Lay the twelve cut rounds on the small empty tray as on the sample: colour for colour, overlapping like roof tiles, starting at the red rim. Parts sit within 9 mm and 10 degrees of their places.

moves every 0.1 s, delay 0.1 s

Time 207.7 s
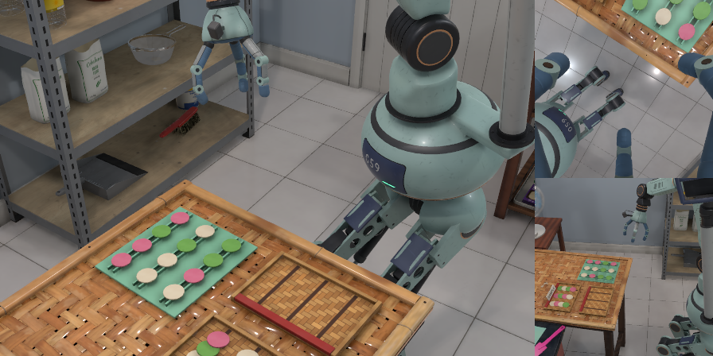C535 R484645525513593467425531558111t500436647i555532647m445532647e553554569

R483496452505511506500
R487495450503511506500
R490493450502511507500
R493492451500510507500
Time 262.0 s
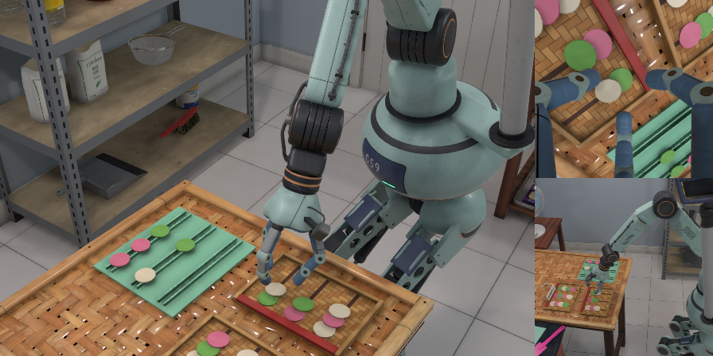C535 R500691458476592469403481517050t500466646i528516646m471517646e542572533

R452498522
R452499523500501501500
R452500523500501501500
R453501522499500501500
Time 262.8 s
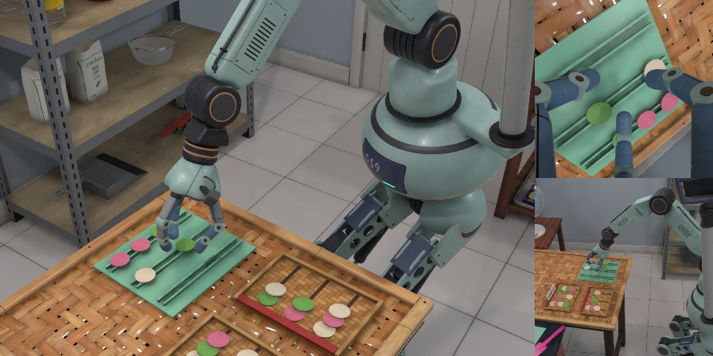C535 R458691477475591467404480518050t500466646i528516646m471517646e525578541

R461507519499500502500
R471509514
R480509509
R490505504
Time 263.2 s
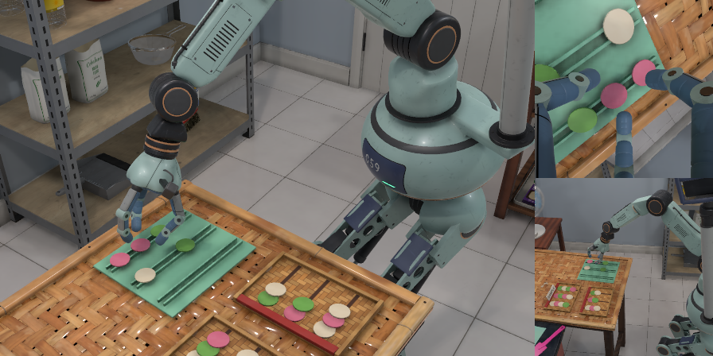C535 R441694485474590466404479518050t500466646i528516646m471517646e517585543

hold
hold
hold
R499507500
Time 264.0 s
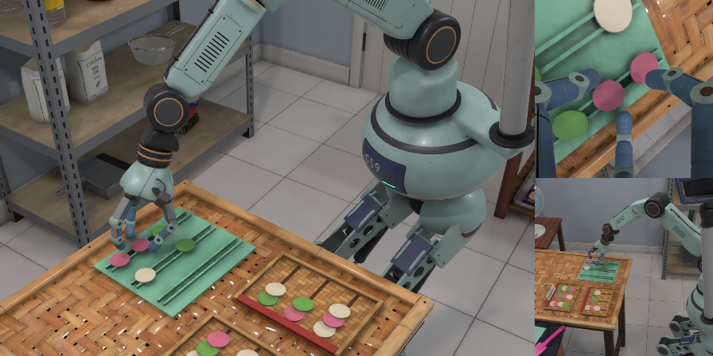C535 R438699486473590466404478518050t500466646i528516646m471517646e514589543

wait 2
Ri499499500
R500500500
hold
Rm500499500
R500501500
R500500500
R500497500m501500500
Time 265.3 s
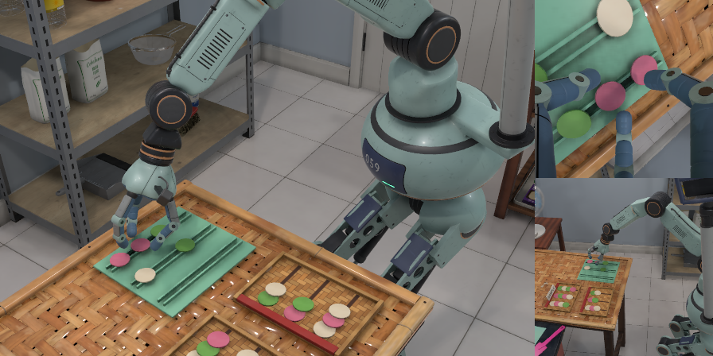C535 R441696486473590466404478519049t500466646i527515646m471517646e515587543

R536488485t500504500m503498500
R542492482501500499500i499500500m501499500
R546494481i498499499m502499499
R547496480501500499500t500503500i499500500m503499500
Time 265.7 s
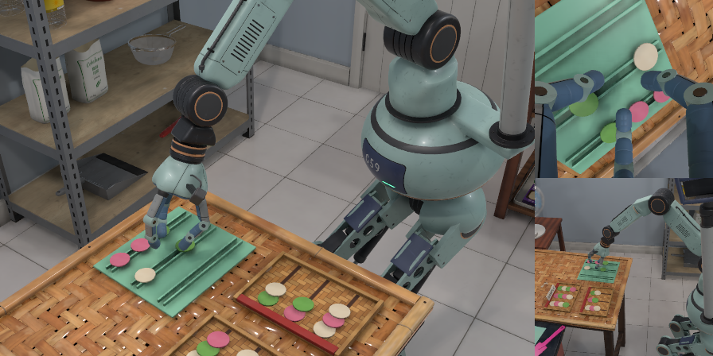C535 R457692479474591468404479518042t500470646i524514647m474515647e524580541

R547497480501499499500t500501500i498499500m502499500
R547498479501499499500i499499500
R547500480i500500499
R547501480501500499500t500501500i501501500
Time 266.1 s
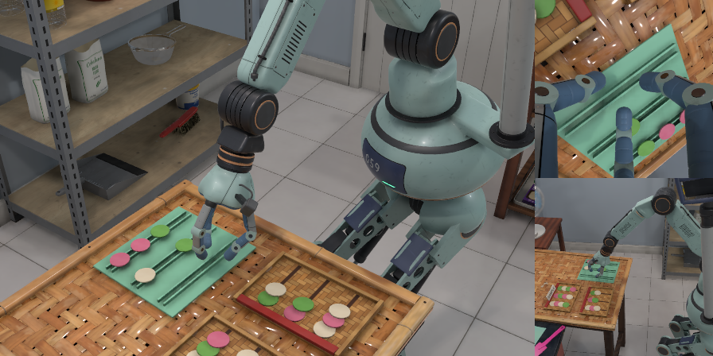C535 R478690470475592469404479517038t500471646i522513647m476514646e533574539

R547502480501500498500i501501500
R548503480
R546504480t500501500
R544505481501500499500
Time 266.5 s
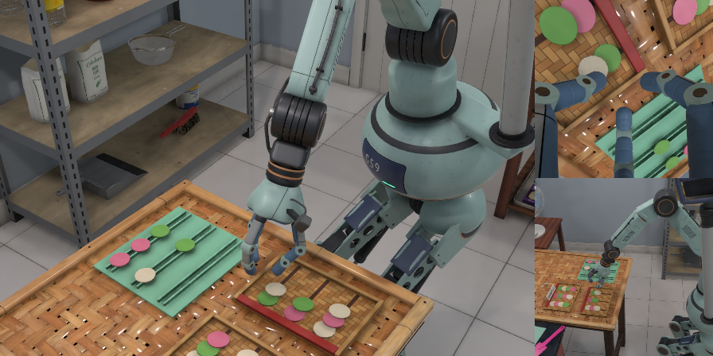C535 R498692461476592470403480517038t500472646i523513646m476514646e541572535

R539507484
R530509488
R519509492500499499500
R510506496
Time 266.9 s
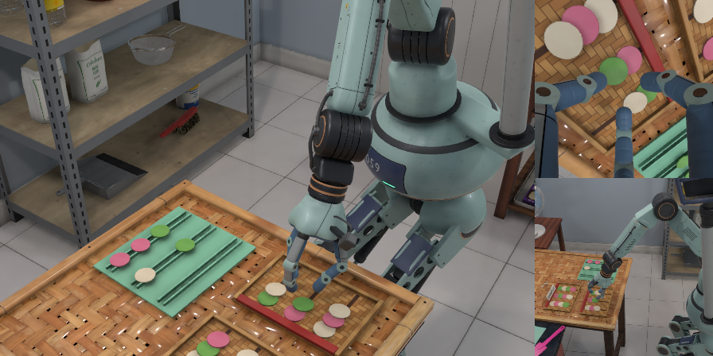C535 R513695455477593471403481517038t500473646i523513646m476514646e546572530

R503502499500500499500
hold
hold
R490496504t500494500i506503500m495503500
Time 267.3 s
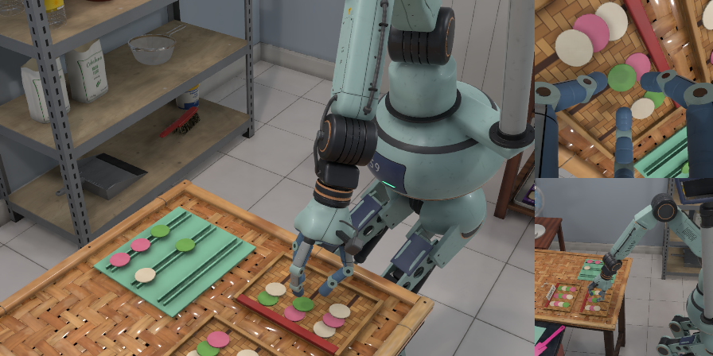C535 R515696454478593471403482516038t500473646i523513646m476514646e547573528

R479493509
R470493513499500501500
R463494516t500498500
R457496518499501501500
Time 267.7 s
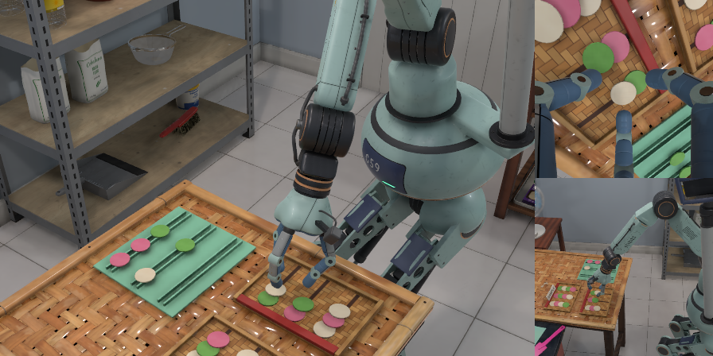C535 R505693459477593470403481516049t500467646i528516646m472516646e544572531

R455497518
R454497519
R454498520499500501500
R453499520
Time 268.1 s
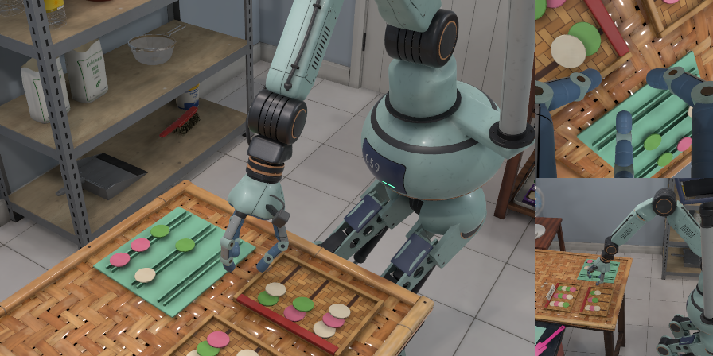C535 R485692467476592469403481517050t500467646i529516646m471517646e537573536

R453500520
R453500519500501501500
R455501519499501502500
R454502520
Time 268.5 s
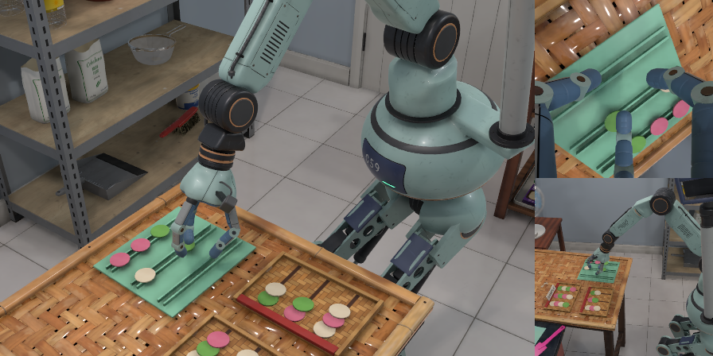C535 R465692475475592468404480518050t500467646i529517646m471517646e529576539

R455502520
R458504518499500501500
R462505516
R471506512
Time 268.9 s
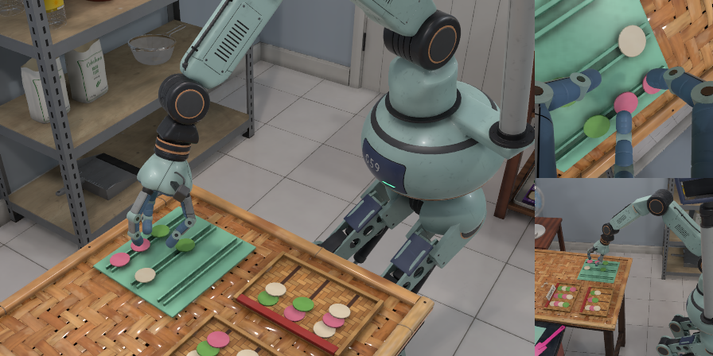C535 R446693483474591467404479519050t500467646i529517646m471517646e520582542

R480506508500501501500
R490504504
R498501501
hold
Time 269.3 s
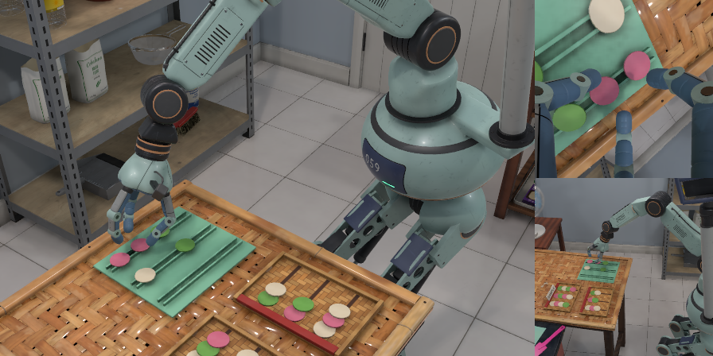C535 R438695486473591467404479519050t500467646i529517646m471517646e515587543

hold
R500507500
R500513500
R500514500
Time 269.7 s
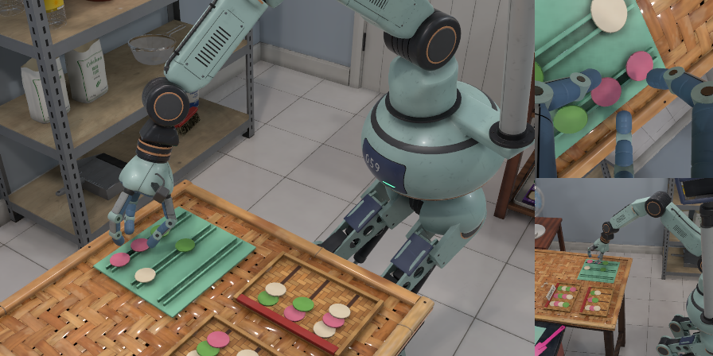C535 R438697487473591467404479519050t500467646i529517646m471517646e515587543

R500511500
R500506500
R500502500
hold
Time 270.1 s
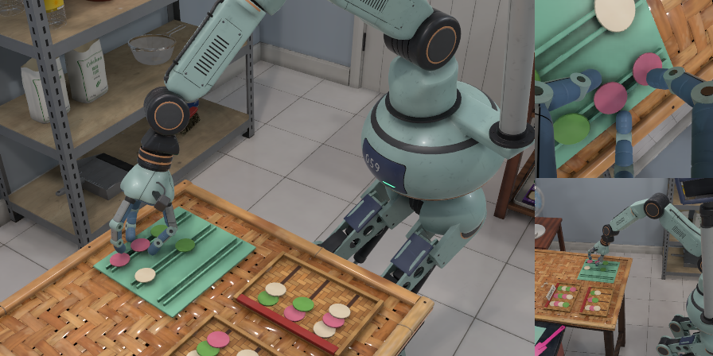C535 R438700487473591467404479519050t500467646i529517646m471517646e513590542

hold
Rt500504500i496498500m504498500
hold
Ri496498500m504498500
Rt500500501i499499500m501499500
Rt500501500i499499500m501499500
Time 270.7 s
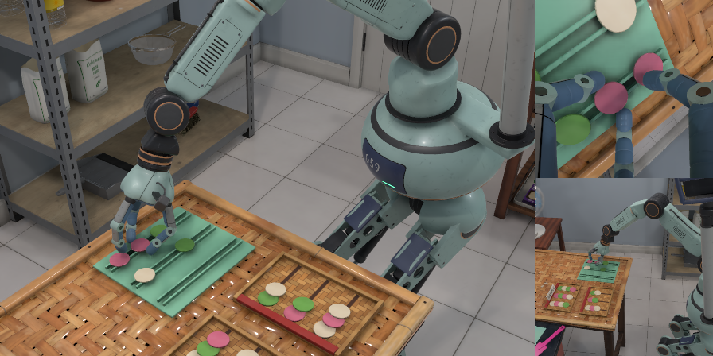C535 R438701487473591467404479519042t500471646i525515646m475515646e513590542

Ri499499500m501499500
hold
hold
R500496500t500501500i499500500m502499500
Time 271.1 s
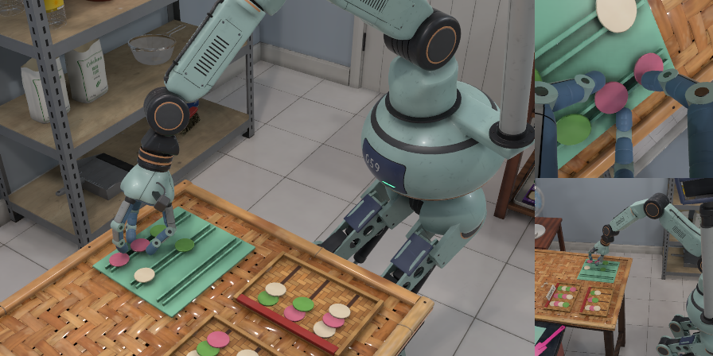C535 R438701487473591467404479519041t500471646i524514646m475515647e513590542

R500491500
R500485500
R500482500t500502500
R500488500i499499500m501498499
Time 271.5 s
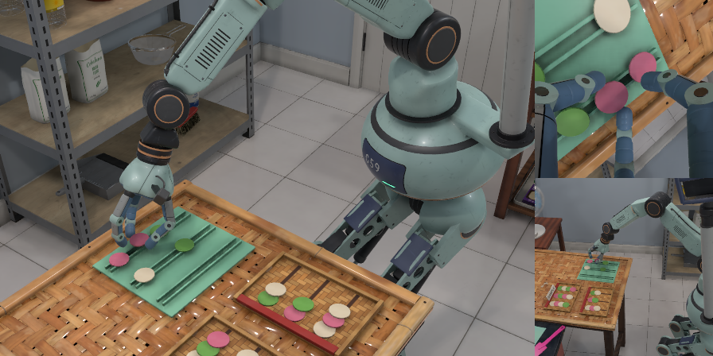C535 R438696487473590467404479519040t500471646i524514646m476515647e514588543

R500496500
hold
hold
R509495496
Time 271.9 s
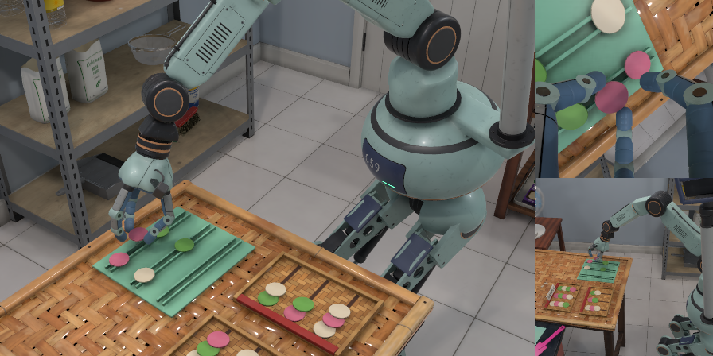C535 R438694487473591467404479519038t500472647i523513646m476514646e516586544

R519491491
R530491487
R537494484501499499500
R544496482
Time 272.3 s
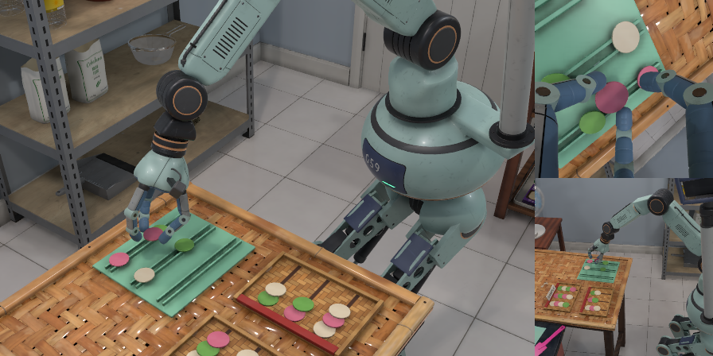C535 R448691482473591467404479519038t500472647i523513646m476514646e520582543

R546498481
R547499480501500499500
R546499480
R545500481501499499500
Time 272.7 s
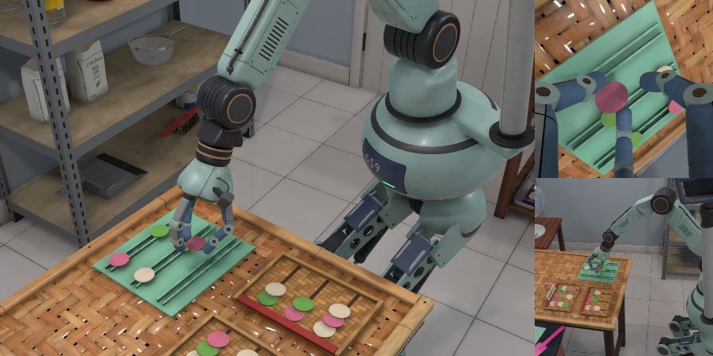C535 R468690474474591468404479518038t500472647i523513646m476514646e529576540

R547501480
R546502480501499499500t500502499m501499500
R546503480
R547504481501500498500
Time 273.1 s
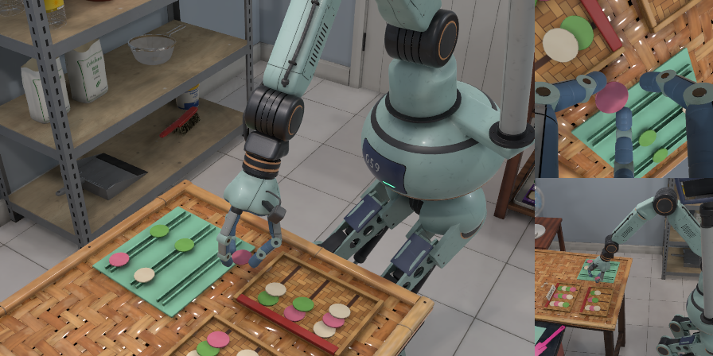C535 R488691466475592469404480517038t500473646i523513646m476514646e537572537

R546504481t500501500
R543506482
R538508484501500499500
R529509488
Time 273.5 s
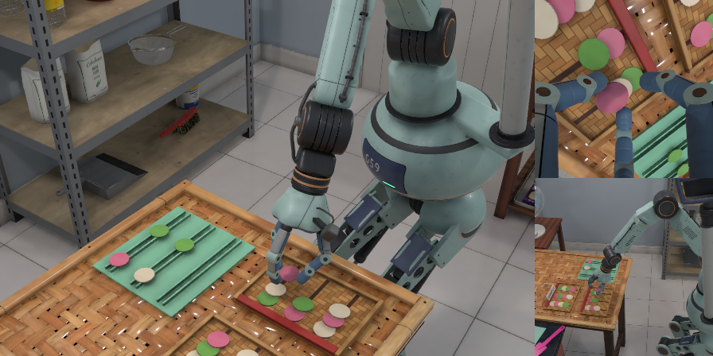C535 R508693458476593470403481517038t500473646i523513646m476514647e544572532

R519509492500499499500
R509506497
hold
Rm502499500
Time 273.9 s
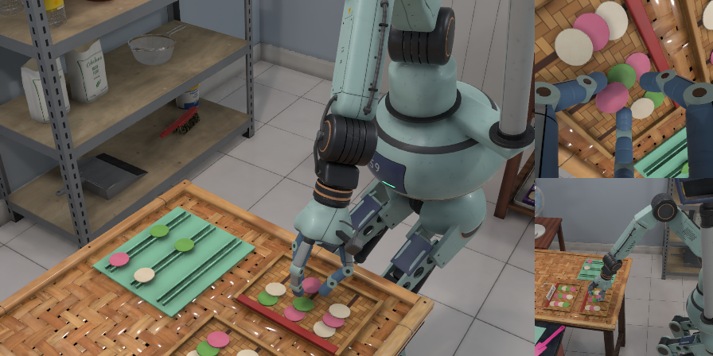C535 R515696455477593471403481516038t500473646i523513646m476514647e547573529

R500500500
R500501500
R500507500
R500513500
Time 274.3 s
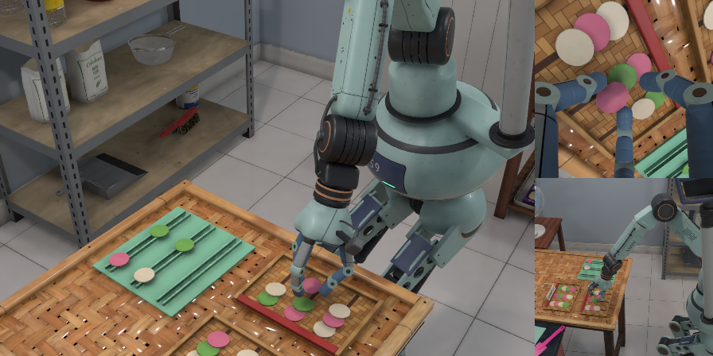C535 R515696455478593471403482516037t500473646i523513646m477514647e547573528

R500513499
R500509500m500498500
R500504500
hold
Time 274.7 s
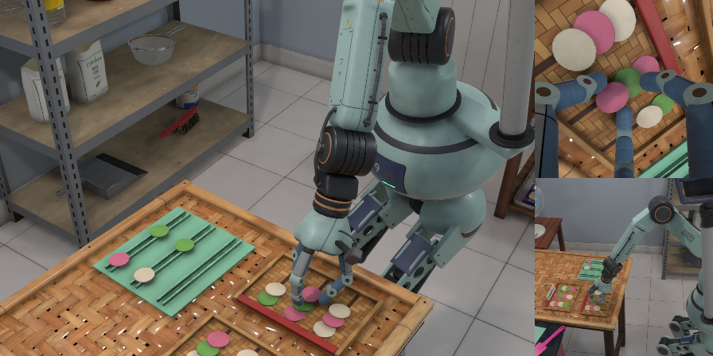C535 R515701455478593471403482516037t500473646i523513646m477514647e546576526

Rm500499499
Rt500500499
Rt500500499m500499500
Rt500500501
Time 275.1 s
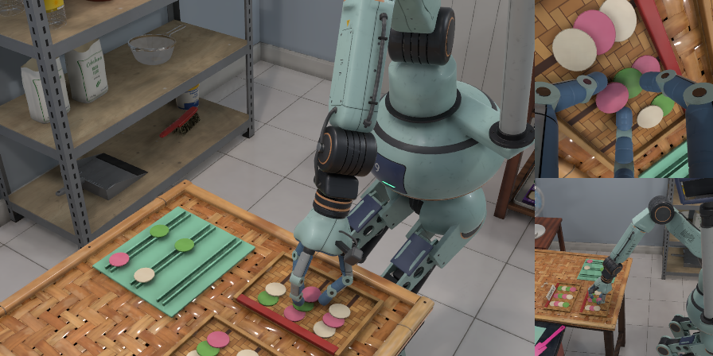C535 R515701454478593471403482516038t500473646i523513646m476514646e546576526

Rt500499501i501501500m499501501
R500500500t500497500i503502500m497502500
R500499500t500494500i505503500m495503500
R500496500t500493500i505503500m494503500
